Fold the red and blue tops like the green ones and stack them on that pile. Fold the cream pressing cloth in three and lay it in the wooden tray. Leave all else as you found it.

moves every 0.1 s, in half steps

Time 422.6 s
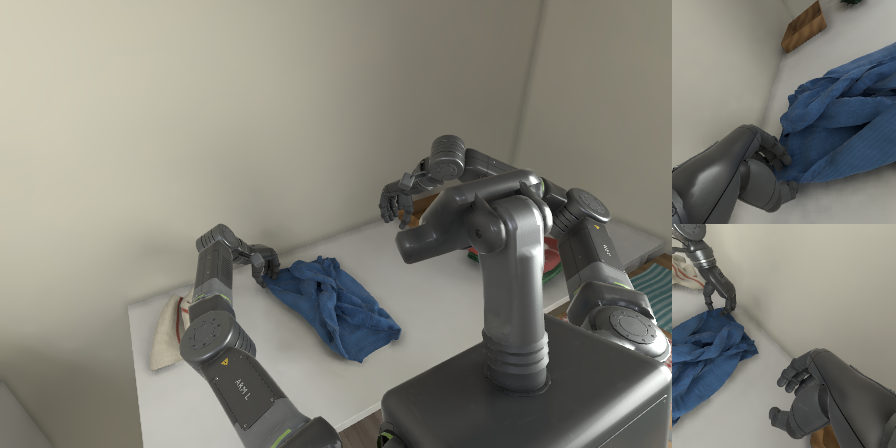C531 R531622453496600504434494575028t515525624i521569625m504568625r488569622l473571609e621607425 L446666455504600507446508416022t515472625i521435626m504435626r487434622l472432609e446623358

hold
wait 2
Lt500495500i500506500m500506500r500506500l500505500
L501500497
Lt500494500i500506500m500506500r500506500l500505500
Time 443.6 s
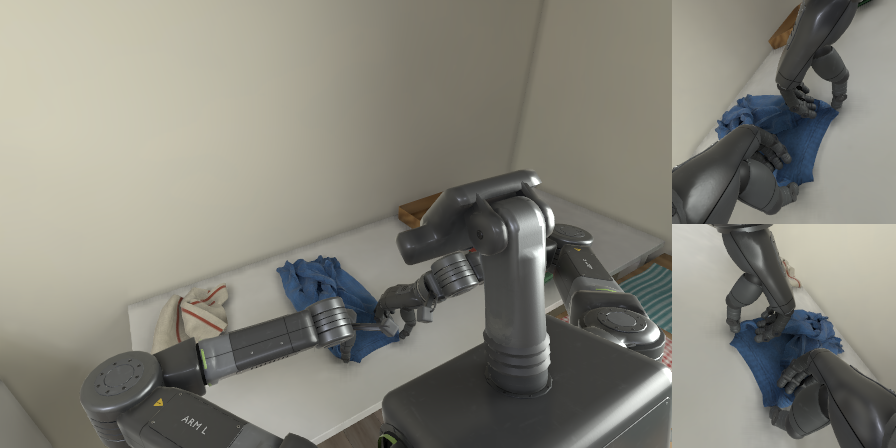C531 R525666406497600503414496551026t515526624i521567625m504567625r488568622l472570609e620628425 L498666393501600503490503401025t515474624i522433625m504433625r488432622l472430609e425615331

R502502499
Ri500495500m500496500r500495500l500495500 L499502498t500495500i499504500m500505500r500505500l500505500
Rt500503500i500495500m500496501r500494500l500495500 Lt500496500i499505500m500505500r500505500l500505500
Rt500503500i500495500 Lt500496500i500505500m500505500r500505500l500505500
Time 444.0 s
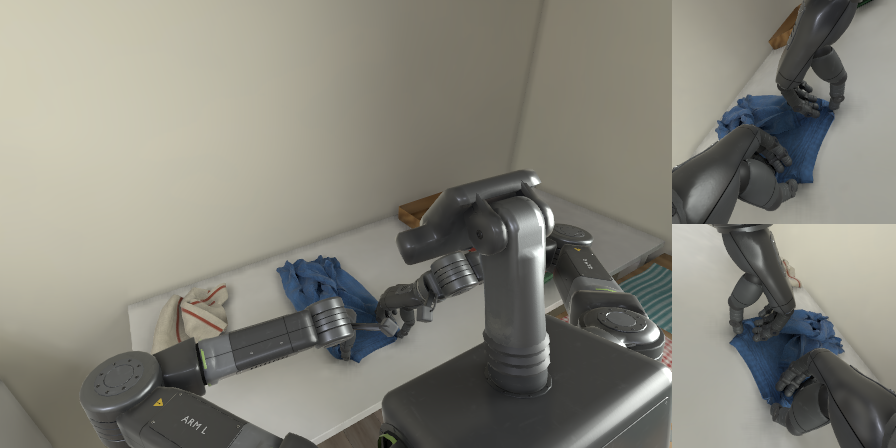C531 R525666406497600502414496551016t515531624i521561626m504562625r488560622l472563609e620628425 L498666394501600504490504401015t515469624i521438626m504439625r488439622l472437609e425615331

R503504496i500495500m500496501r500494500l500496500 Lt500496500i500505500m500505500r500505500l500506500
Rt500504500i500494500m500495500r500494500l500495500 Lt500496500i500506500m500505500r500505500l500506500
R503504496i500494500m500498500r500494500 L501502497t500496500i500506500m500505500r500505500l501506500
R504502498t500504500i500494500m500501500r500494500l500495500 Lt499495500i500506500m500505500r500505500l501506500
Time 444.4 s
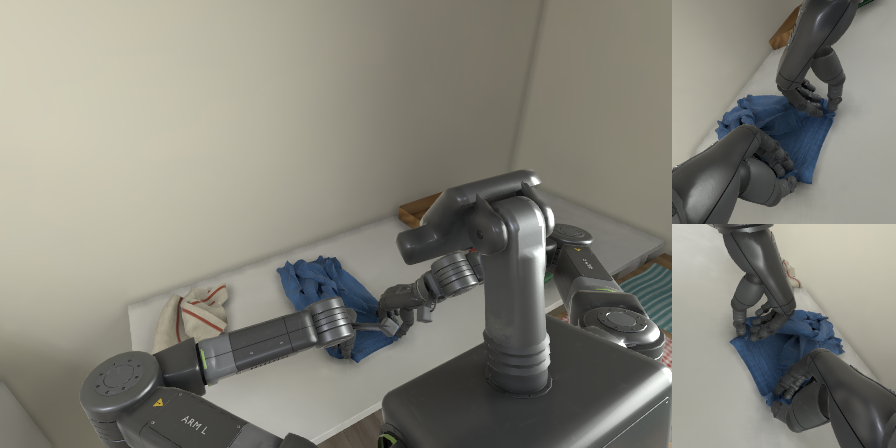C531 R525666406497600502414496551008t515534624i521554626m504559625r487553622l472557609e620628425 L498666394501600504490504401005t516464624i521444626m504445626r487445622l472445609e425615331

Rt500505500i500494499r500494500l500495500 Lt499495500i500507500m500506500r500506500l500506500
R502504499i500493499r500494500l500495500 Lt499495500i500507499m500506500r500506500l500506500
Rt500505500l501495500 Lt500494499i500508498m500506499r500506500
R502502499t499506500m500501501r500498499l501495500 L498502496t500493500m500502499
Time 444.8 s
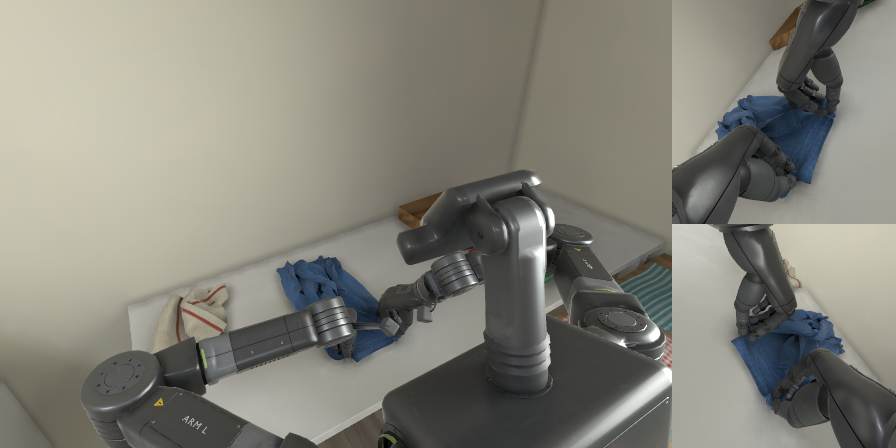C531 R525666406497600502414496551003t515536625i521549625m504560624r487548622l472552609e620628425 L498666394501600504490504401000t515463625i522448626m504448627r487451622l472451610e425615331

R502502499t500507499 Lt501482494i499511496m500506497
R502502499500500500500t500508499 L498502496500500500500t503469486i497518493m501510495
Rt500508499 Lt505460478i496523489m501514493
hold
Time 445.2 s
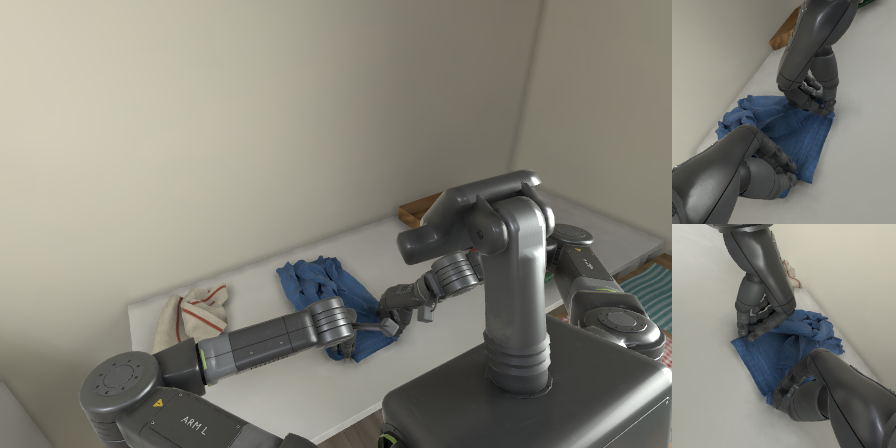C531 R525666406497600502414496551000t515540625i521549625m504560625r487547621l473548609e620628425 L498666394501600504490504401000t516462626i524449626m504448626r487453622l472451609e424615331

Rt501510497i499497499m500499500r500503500l500503500
Rt503523490i498489495m500494498r500502500
Rt505535481i497482491m500491496 Lt504460479
Rt506535480i498480490m500491496 L499504498
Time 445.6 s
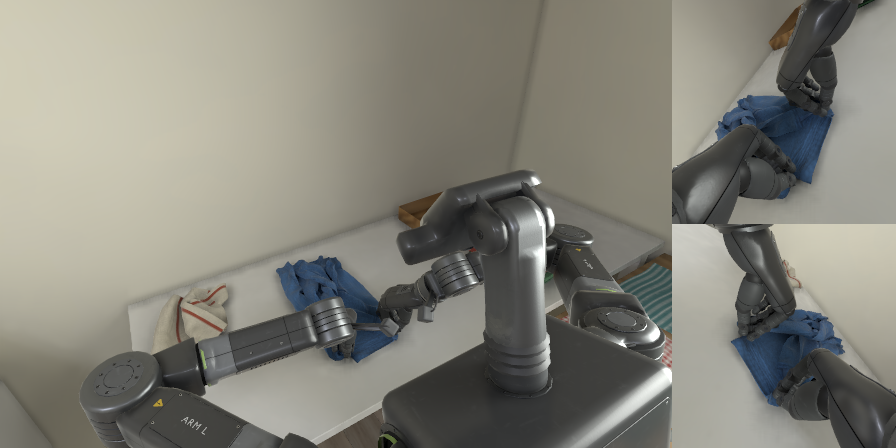C531 R525666406497600502414496551000t512547623i522549625m504559624r487549621l473551609e620628425 L498666393501600504490504401000t516462626i523449626m503449626r487453622l472451609e424615331

L499502498
hold
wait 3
R501492502 L496490497
R500480504 L497478499
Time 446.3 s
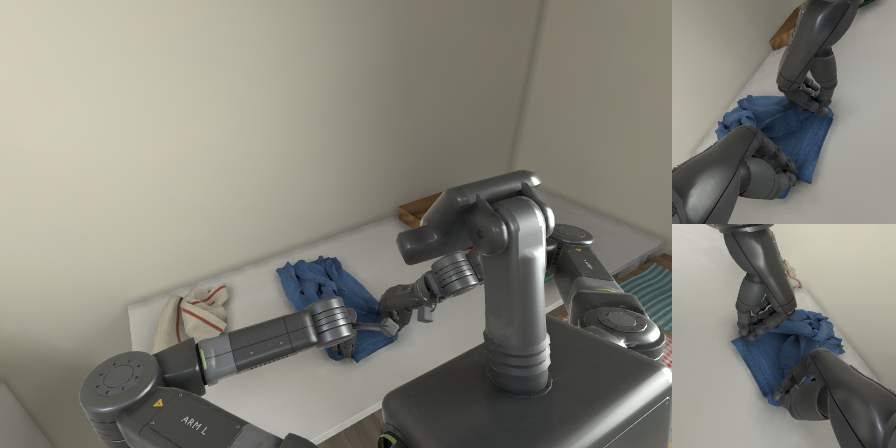C531 R525666406497600502414496551000t512549622i521547624m503560624r487549621l473551609e620628425 L498666393501600504490504401000t516462626i522449626m503449626r487453622l472451609e424615331

R499468507t508529483 L496468502
R498460508 L496462505
R496458509497500499500 L494458506498500501500
R495454512 L491454509497500499500
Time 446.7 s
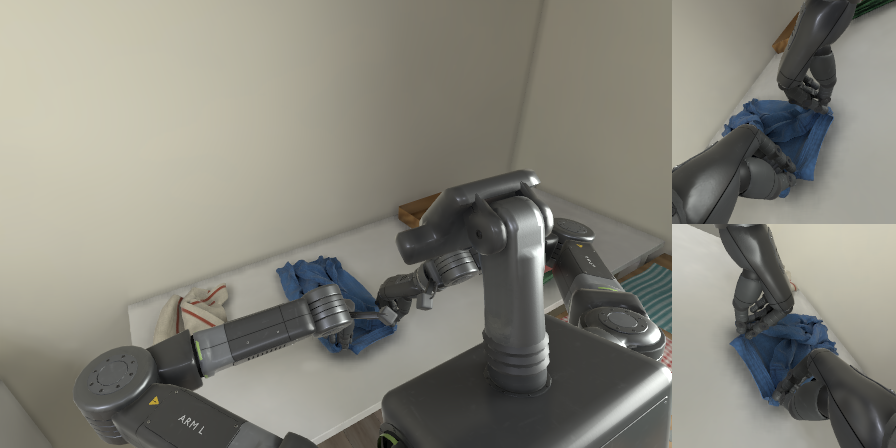C531 R524659408497600502414497551000t511549622i521547624m503560625r487549621l473551609e619624425 L497659394501600503490503401000t516462626i522449626m503449626r487453622l472451609e424611330

R493450517494500497500 L490450515495500498500
R489446522493500495500 L485446519494500497500
R487446526490500494500 L484446525491500496500e505468502
R483448527491500496500 L483448527490500494500
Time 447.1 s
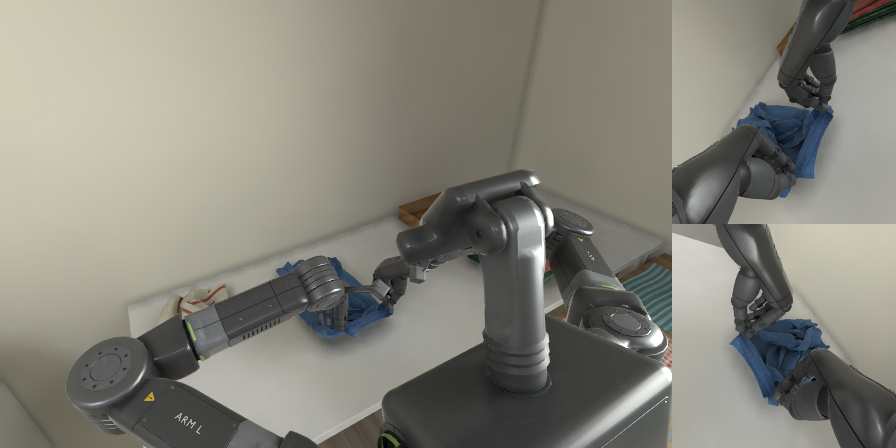C531 R523649412500600497414502551000t511549622i521547624m503560625r487549621l473551609e617619426 L495650398502600499490499401000t516462626i522449626m503449626r487453622l472452609e425606330

R482452530491500496500 L483450532490500494500
R481456533493500495500 L483456532493500495500
R482464535494500497500 L480462534494500497500
R482468535494500497500 L480470531494500497500
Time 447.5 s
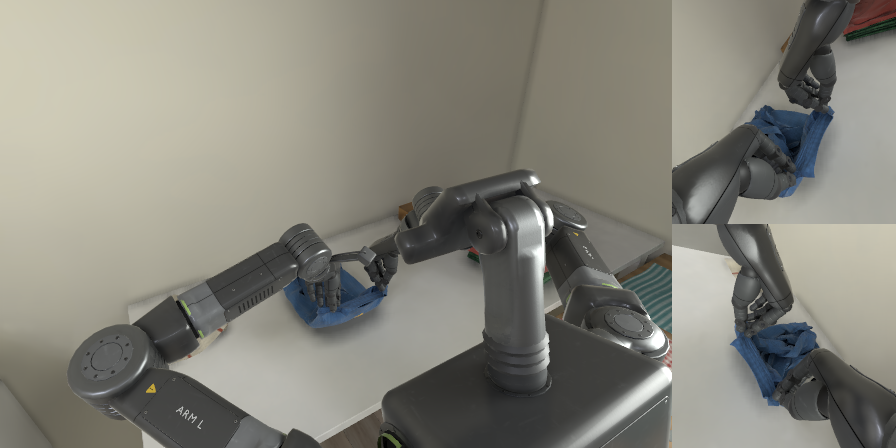C531 R519641418503600491414507551000t511549622i521547624m503560625r487549621l473551609e612615427 L491641404506600493490493401000t516462625i522449626m503449626r487453622l472452609e426602332

R483474532 L481474533
R482478530496500497500e479484503 L482478530496500497500
R483482527496502497500 L483480527496500497500
R486484524496502497500 L486484524496500497500
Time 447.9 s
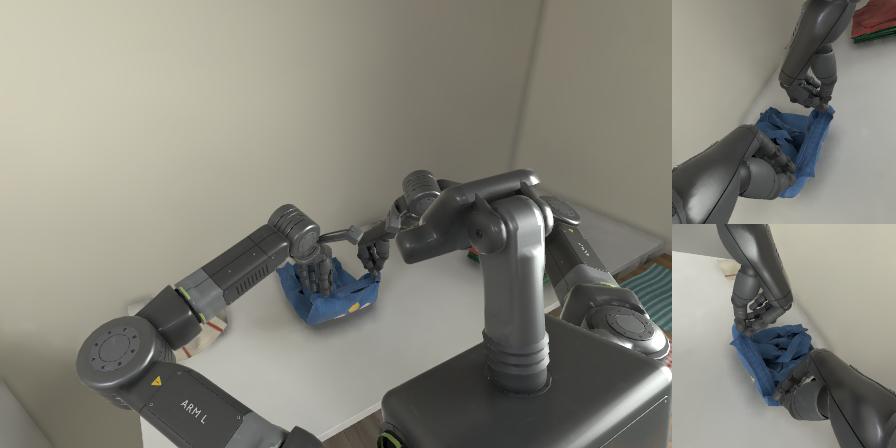C531 R516637424505599488414510551000t511549622i521547624m503560625r487549621l473551609e609612428 L488637410508599490490490401000t516462625i522449626m503449626r487453622l472452609e428601334

R492490514 L492490515
hold
hold
hold
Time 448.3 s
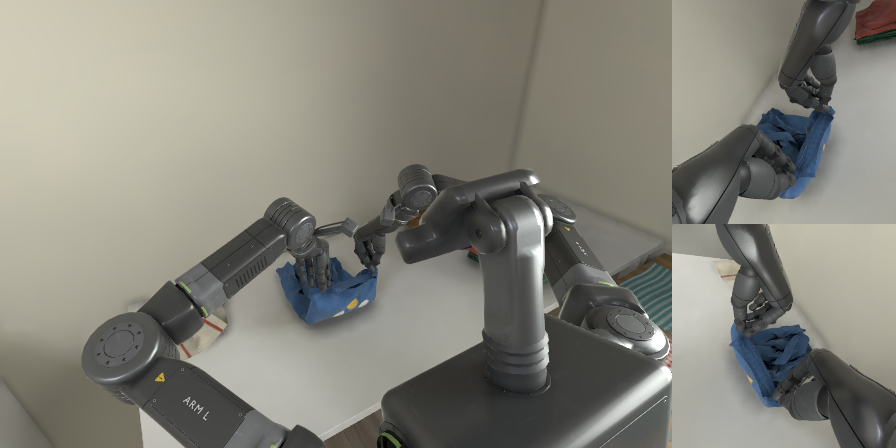C531 R514636426506599486415512551000t511549622i521547624m503560625r487549621l473551609e607611428 L486636413509599488489489401000t516462625i522449626m503449626r487453622l472452609e429601336

hold
hold
hold
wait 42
B507500500
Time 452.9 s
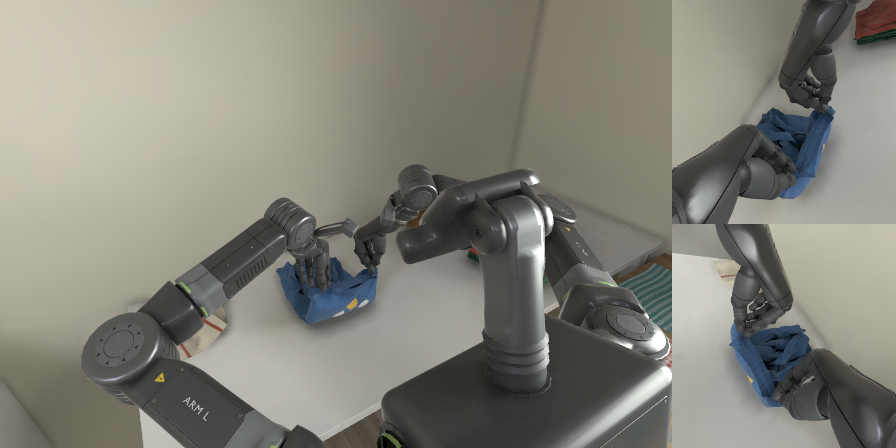C531 R515636426505599487415512551000t511549622i521547624m503560625r487549621l473551609e607611428 L486636413508599488489489401000t516462625i522449626m503449626r487453622l472452609e429601336

B520501500
B533501500
B541501500
B540501500
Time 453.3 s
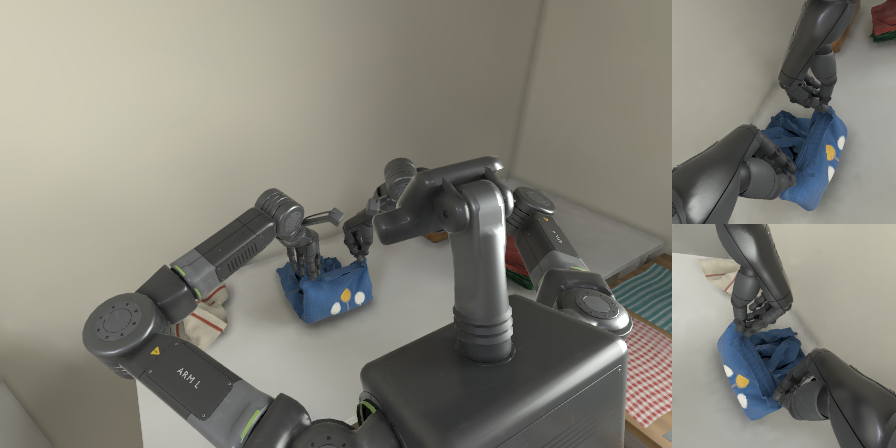C531 R507636439506599486415512551000t511549622i521547624m503560625r487549621l473551609e601612438 L479636426509599488490489401000t516462625i522449626m503449626r487453622l472452609e423602346

B533501500
B520501500
hold
R505494493
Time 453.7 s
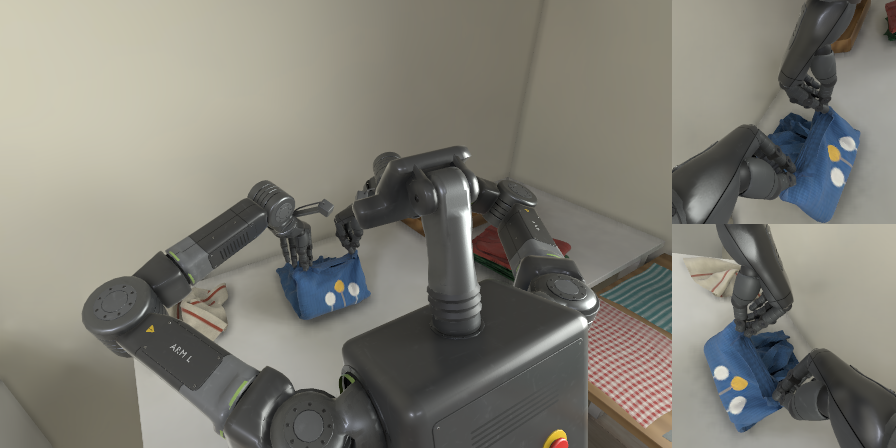C531 R503636446506599486415512551000t511549622i521547624m503560625r487549621l473551609e596611447 L475636432509599488489489401000t516462625i522449626m503449626r487453622l472452609e418601354

hold
hold
hold
hold
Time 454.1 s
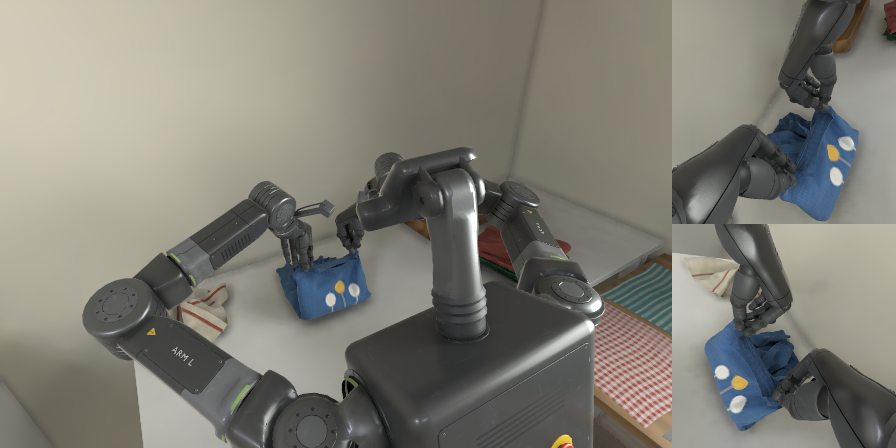C531 R504636445506599486415512551000t511549622i521547624m503560625r487549621l473551609e597612446 L476636431509599488489489401000t516462625i522449626m503449626r487453622l472452609e418601354

hold
hold
hold
hold
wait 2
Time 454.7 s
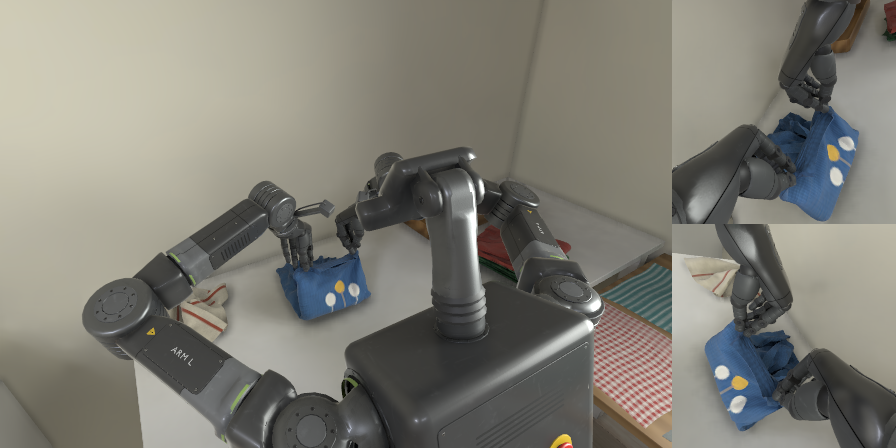C531 R504636445505599487415512551000t511549622i521547624m503560625r487549621l473551609e597611446 L476636431508599488489489401000t516462625i522449626m503449626r487453622l472452609e418601354

hold
R497498506497500499500 L497498506497500499500
R492500514496500497500 L491500516496500497500
R486504521494500497500 L486504524494500497500
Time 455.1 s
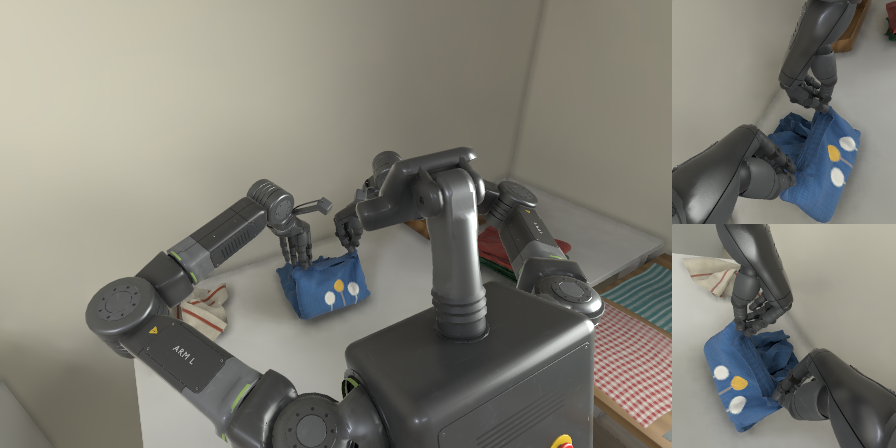C531 R503636447506599485415513551000t511549622i521547624m503560625r487549621l473551609e596612447 L475636433510599487489488401000t516462625i522449626m503449626r487453622l472452609e419602355

R486506524493500495500 L485506526493500495500
R485506526493500495500 L486506528493500495500
R484506529493500495500 L485506531493500495500
R481508533491500496500 L481508533491500496500
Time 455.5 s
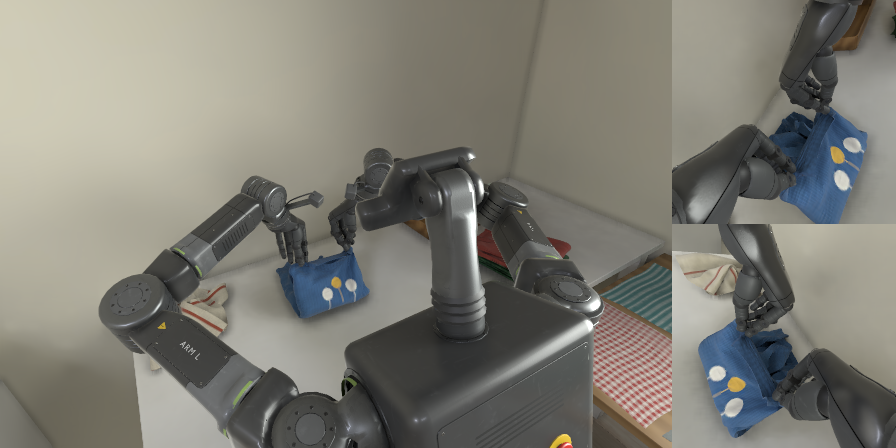C531 R500638452510598480415519550000t511549622i521547624m503560625r487549621l473551609e591612447 L472638438513598482489483402000t516462625i522449626m503449626r487453622l472452609e421603359

R480512534490500494500 L479512537490500494500
R479514537490498494500 L478516539490500494500
R477516537490498494500 L478516539488500495500
R477518542490500494500 L476518540488498495500
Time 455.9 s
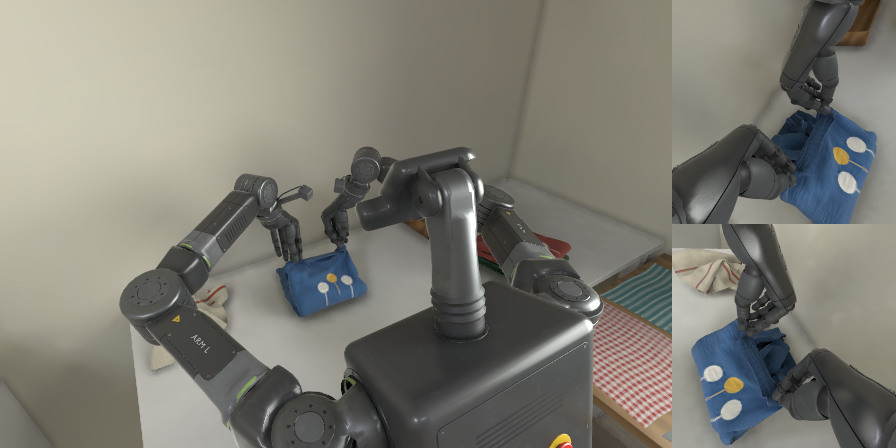C531 R495641460514595472416526547000t511549622i521547624m503560625r487549621l473551609e584613447 L468641447517595473488475404000t516462625i522449626m503449626r487453622l472452609e425606365

R477522542490500494500 L476520540490498494500
R479524541491500496500 L476524540493500495500e532510537
R477526537491500496500 L478526539493500495500m502513493e535508540
R480526534493502495500 L481528536491500496500
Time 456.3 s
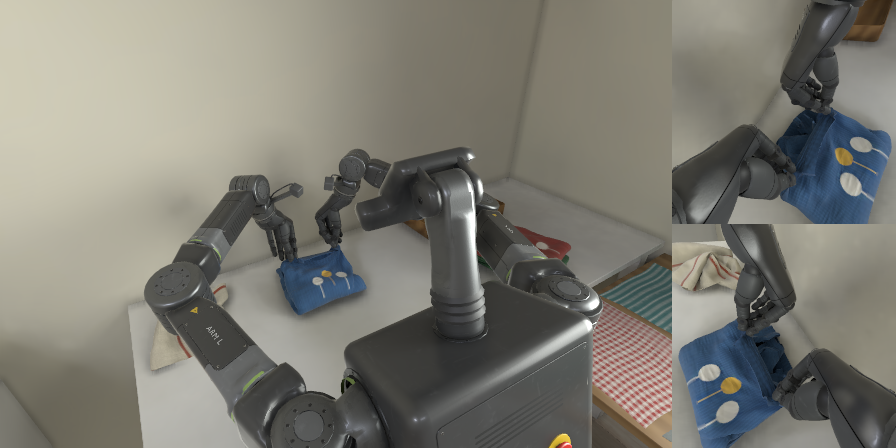C531 R491646468517592465417533545000t511549622i521547624m503560625r487549621l473551609e575614446 L463646455521592467487469406000t516461625i522449626m501450626r487453622l472452609e431607372

R482528530493500495500 L482528530491500496500i496523488
R487526526494500497500 L486526524494500497500t505464480
R488526520494500497500 L488526520494500497500t506474484m502507496
R490524515496500497500 L492524518495500496500t506475485i496520490
